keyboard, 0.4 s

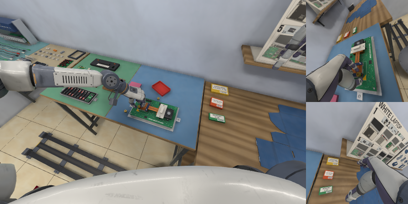R 416 207 325, 0 100 0, 73 0 68, 96, tips 15 -12 123, 21 106 124, 4 106 125, -13 107 122, -28 104 102. L -79 514 347, -1 100 0, -99 -1 -12, 11, tips 15 -29 124, 15 -65 126, 7 -44 74, -10 -41 66, -21 -39 60. Base. Head -5 54. Camera 574, 0 81 59, 100 0 0

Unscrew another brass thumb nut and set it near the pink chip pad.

L> e43
